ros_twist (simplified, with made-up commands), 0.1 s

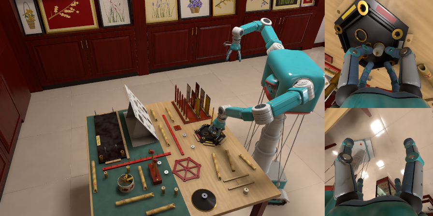R 313 -406 347, 0 0 -100, -81 -58 0, 126, tips 0 -73 123, 72 0 123, 0 72 123, -72 0 123. L 486 217 60, 17 -12 -98, -98 -16 -15, 41, tips 0 28 123, 27 0 123, 0 -27 123, -27 0 123. Base. Camera 730 1470 1178, 8 -80 -59, -100 -9 -2

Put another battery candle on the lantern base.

right_twist: {linear: {x: 0.000, y: 0.000, z: 0.000}, angular: {x: 0.00, y: 0.00, z: 0.00}}
right_gripper: {position: 0.126}
right_thumb: {thumb_x: 0.000, thumb_y: 0.000, thumb_z: 0.000}
right_index: {index_x: 0.000, index_y: 0.000, index_z: 0.000}
right_middle: {middle_x: 0.000, middle_y: 0.000, middle_z: 0.000}
right_ring: {ring_x: 0.000, ring_y: 0.000, ring_z: 0.000}
left_twist: {linear: {x: -0.070, y: 0.238, z: 0.028}, angular: {x: 0.09, y: 0.26, z: 0.70}}
left_gripper: {position: 0.043}
left_thumb: {thumb_x: 0.000, thumb_y: 0.000, thumb_z: 0.000}
left_index: {index_x: 0.000, index_y: 0.000, index_z: 0.000}
left_middle: {middle_x: 0.000, middle_y: 0.000, middle_z: 0.000}
left_ring: {ring_x: 0.000, ring_y: 0.000, ring_z: 0.000}
cmd_vel: {linear: {x: 0.000, y: 0.000}, angular: {z: 0.00}}
